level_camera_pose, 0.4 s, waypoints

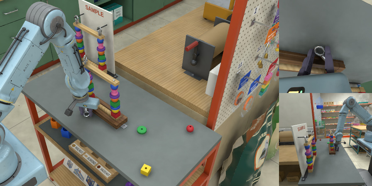R -239 951 974, 1 100 3, -97 0 23, 29. Camera 963, 1 65 76, 100 -2 0
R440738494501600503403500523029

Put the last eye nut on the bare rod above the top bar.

R444727486501600503405500533001
